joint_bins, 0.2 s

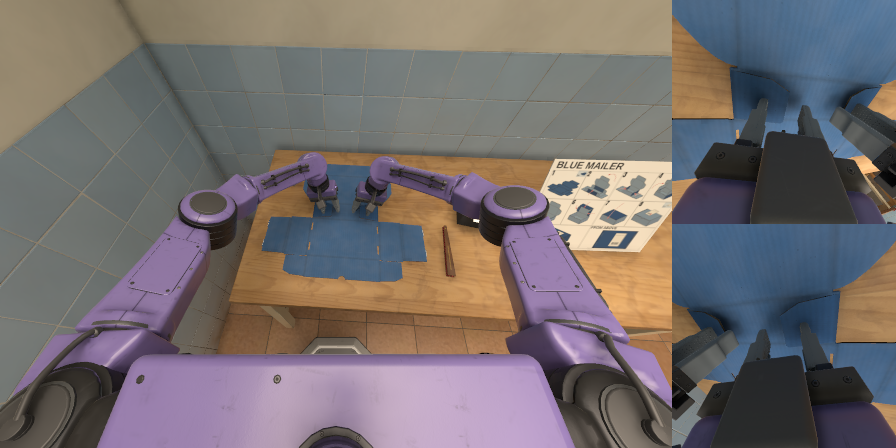R joints 83 19 68 59 -53 -66 55, 609 -93 31, 2 25 -97, -7 -97 -25, 45. L joints 79 4 70 40 -48 -72 47, 618 20 30, -2 -25 -97, -7 -97 25, 45. Torso joints 777. Base. Head 0 57. Camera 119 0 700, 54 0 -84, 0 -100 0

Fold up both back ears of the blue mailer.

140 134 125 142 123 112 146 122 143 136 119 147 126 119 145 123 127 128 128 128 128 128
